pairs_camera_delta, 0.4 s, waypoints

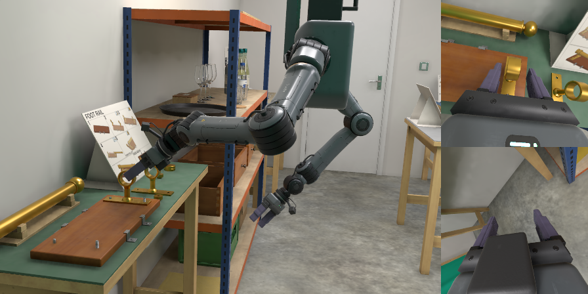R 152 303 1977, -70 71 2, 44 40 80, 79. L -269 79 1483, -77 57 27, 18 -20 96, 54. Base. Camera 1367, 3 -98 -21

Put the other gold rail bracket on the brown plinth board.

R: position x=+0 y=+0 z=+0 | L: position x=+44 y=-34 z=+47 rotation rx=-0.1 ry=+0.7 rz=+0.2 grip=+4 | base forward=+0 left=+0 turn_left=+0.0
